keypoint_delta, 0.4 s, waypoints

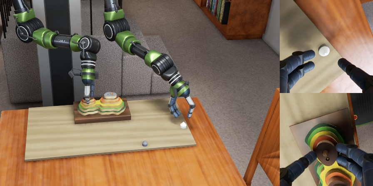R -189 991 1513, -1 100 2, 2 -2 100, 33, tips 0 -26 145, 12 25 147, -12 24 146. L 228 1018 1446, 19 96 -22, 80 -28 -53, 41, tips 0 29 146, 12 -28 146, -12 -28 147. Camera 1096, 2 54 84, 100 -4 0

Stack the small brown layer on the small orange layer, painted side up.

R498482500502501485503500513t500493500i500507500m500508500 L529532464460526547450493556i500500500m500500500
